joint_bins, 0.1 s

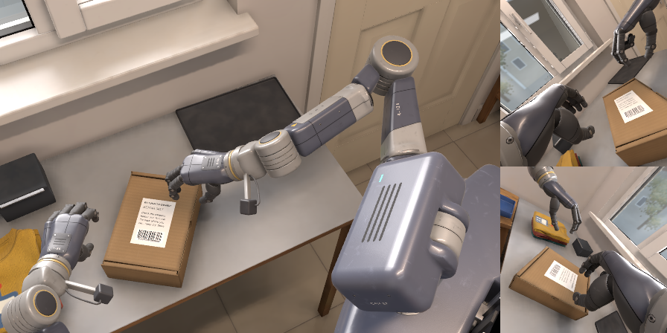R joints 48 100 -86 122 53 -54 64, 478 -59 183, 27 14 -95, 85 43 31, 40, tips 15 19 124, 24 74 125, 6 74 125, -10 40 66, -22 39 60. L joints 47 64 -58 84 97 -60 -39, 584 120 182, 26 -43 -86, -45 74 -50, 40, tips 15 -19 124, 21 -74 125, 4 -74 125, -13 -75 122, -28 -76 109. Torso joints 469. Base. Camera 42 340 1142, 33 -46 -83, -81 -58 0

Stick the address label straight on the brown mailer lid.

done
